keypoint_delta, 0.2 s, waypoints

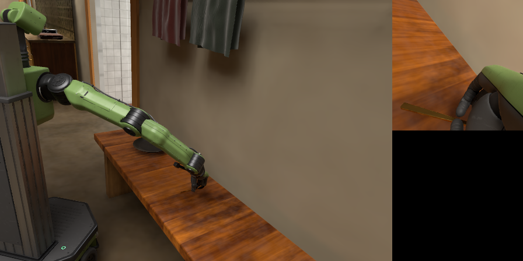R 52 735 1090, -5 100 1, 41 1 91, 0, tips 18 35 106, 19 56 107, 6 44 64, -10 42 57. Camera 796, 3 37 93, 100 -7 0

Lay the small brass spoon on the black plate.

R500499500502499504498499496t500503498i501497499m500500501r500499501
